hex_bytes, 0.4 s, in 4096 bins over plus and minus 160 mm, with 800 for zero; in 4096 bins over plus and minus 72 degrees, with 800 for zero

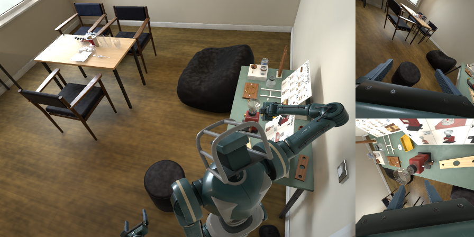R 397 1128 938, -2 80 60, -14 60 -79, 50. L -401 1261 374, -27 35 90, 86 -32 39, 110. Base. Camera 2224, -10 76 64, 99 13 0

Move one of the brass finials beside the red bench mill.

C6981585678A8DB6968BD800800800800800800000800800800
